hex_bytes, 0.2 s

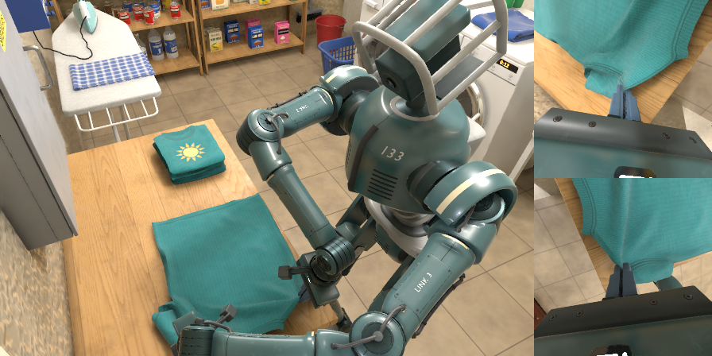R 86 857 522, -22 96 16, -34 -23 91, 2. L -168 870 420, -22 86 46, 46 51 -73, 3. Base. Camera 928, 0 68 74, 100 0 0

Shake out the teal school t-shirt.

7DF76986F80C7FF81FFFF7EE8A68387E181D7EFF4D800800800
